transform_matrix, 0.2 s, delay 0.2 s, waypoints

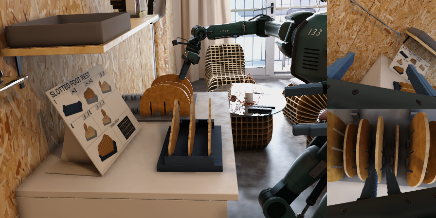R 471 -516 143, 41 3 -91, 7 -100 0, 18. L 354 508 298, 97 -23 -7, -19 -92 35, 110. Base. Camera 646 1229 546, -4 -95 -30, -100 6 -5
right matrix: 0.911 0.067 0.406 0.471 0.061 -0.998 0.026 -0.516 0.407 0.001 -0.913 0.143; gripper: 0.018
left matrix: 0.147 -0.189 0.971 0.354 0.331 -0.916 -0.228 0.508 0.932 0.355 -0.073 0.298; gripper: 0.110
base: 0.000 0.000 0.000

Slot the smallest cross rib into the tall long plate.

right matrix: 0.893 -0.151 0.423 0.480 -0.135 -0.988 -0.068 -0.552 0.429 0.003 -0.904 0.102
left matrix: 0.147 -0.188 0.971 0.354 0.331 -0.916 -0.228 0.508 0.932 0.355 -0.073 0.298
base: 0.000 0.000 0.001
